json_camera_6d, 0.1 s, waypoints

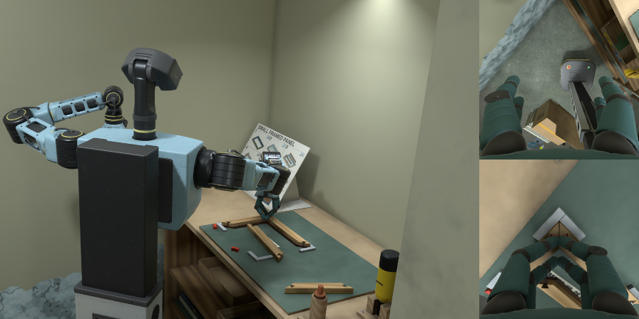R 105 212 2125, -5 95 32, 96 14 -26, 0, tips 19 -6 129, 19 5 129, -19 4 130, -19 -8 130. L -431 2 1905, -6 95 30, 96 13 -23, 112, tips 19 66 131, 19 -66 131, -19 -66 131, -19 66 131. Base. Camera 886, 6 -95 -30
{"right": {"position": [0.105, 0.212, 2.125], "rotation": [0.292, -0.289, 0.912, 0.955, 0.140, -0.262], "gripper": 0.000, "thumb": [0.019, -0.006, 0.129], "index": [0.019, 0.005, 0.129], "middle": [-0.019, 0.004, 0.130], "ring": [-0.019, -0.008, 0.130]}, "left": {"position": [-0.431, 0.002, 1.905], "rotation": [0.262, -0.279, 0.924, 0.963, 0.132, -0.233], "gripper": 0.112, "thumb": [0.019, 0.066, 0.131], "index": [0.019, -0.066, 0.131], "middle": [-0.019, -0.066, 0.131], "ring": [-0.019, 0.066, 0.131]}, "base": [0.000, 0.000, 0.000]}

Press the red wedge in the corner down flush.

{"right": {"position": [0.106, 0.197, 2.110], "rotation": [0.299, -0.272, 0.915, 0.953, 0.137, -0.271], "gripper": 0.045, "thumb": [0.019, -0.032, 0.131], "index": [0.019, 0.032, 0.131], "middle": [-0.019, 0.032, 0.131], "ring": [-0.019, -0.032, 0.131]}, "left": {"position": [-0.429, 0.001, 1.906], "rotation": [0.262, -0.280, 0.924, 0.963, 0.133, -0.233], "gripper": 0.112, "thumb": [0.019, 0.066, 0.131], "index": [0.019, -0.066, 0.131], "middle": [-0.019, -0.066, 0.131], "ring": [-0.019, 0.066, 0.131]}, "base": [0.000, 0.000, 0.000]}
